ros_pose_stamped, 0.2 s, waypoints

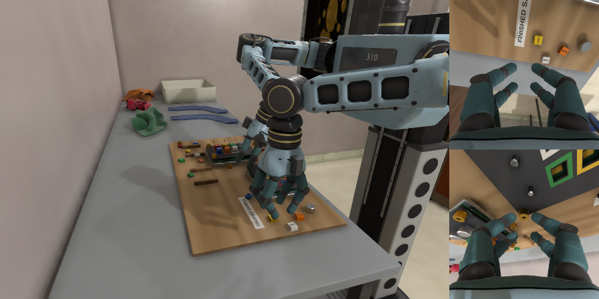R 435 -53 61, 32 -18 -93, 49 87 0, 22, tips 18 -20 131, 19 19 131, -19 19 131, -19 -19 131. L 472 233 92, 0 0 -100, -99 -16 0, 22, tips 19 19 131, 19 -19 131, -19 -19 131, -19 19 131. Base. Camera 693 629 403, -25 -89 -39, -96 27 0
right_pose: {position: {x: 0.4352, y: -0.0533, z: 0.0613}, orientation: {x: 0.248, y: 0.950, z: -0.049, w: 0.184}}
right_gripper: {position: 0.0224}
right_thumb: {thumb_x: 0.0182, thumb_y: -0.0195, thumb_z: 0.1311}
right_index: {index_x: 0.0186, index_y: 0.0191, index_z: 0.1312}
right_middle: {middle_x: -0.0186, middle_y: 0.0189, middle_z: 0.1308}
right_ring: {ring_x: -0.0186, ring_y: -0.0188, ring_z: 0.1307}
left_pose: {position: {x: 0.4717, y: 0.2330, z: 0.0918}, orientation: {x: -0.761, y: 0.649, z: -0.001, w: 0.001}}
left_gripper: {position: 0.0216}
left_thumb: {thumb_x: 0.0186, thumb_y: 0.0187, thumb_z: 0.1312}
left_index: {index_x: 0.0186, index_y: -0.0191, index_z: 0.1311}
left_middle: {middle_x: -0.0186, middle_y: -0.0188, middle_z: 0.1309}
left_ring: {ring_x: -0.0186, ring_y: 0.0188, ring_z: 0.1312}
base: {forward: 0.0000, left: 0.0000, turn_left: 0.000}

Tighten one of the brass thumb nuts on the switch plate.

right_pose: {position: {x: 0.4370, y: -0.0472, z: 0.0608}, orientation: {x: 0.058, y: 0.980, z: -0.013, w: 0.189}}
right_gripper: {position: 0.0222}
right_thumb: {thumb_x: 0.0182, thumb_y: -0.0194, thumb_z: 0.1311}
right_index: {index_x: 0.0186, index_y: 0.0187, index_z: 0.1311}
right_middle: {middle_x: -0.0186, middle_y: 0.0189, middle_z: 0.1307}
right_ring: {ring_x: -0.0186, ring_y: -0.0189, ring_z: 0.1307}
left_pose: {position: {x: 0.4718, y: 0.2330, z: 0.0919}, orientation: {x: -0.761, y: 0.649, z: -0.001, w: 0.002}}
left_gripper: {position: 0.0215}
left_thumb: {thumb_x: 0.0186, thumb_y: 0.0193, thumb_z: 0.1312}
left_index: {index_x: 0.0186, index_y: -0.0189, index_z: 0.1307}
left_middle: {middle_x: -0.0186, middle_y: -0.0192, middle_z: 0.1310}
left_ring: {ring_x: -0.0186, ring_y: 0.0184, ring_z: 0.1310}
base: {forward: 0.0000, left: -0.0001, turn_left: 0.000}
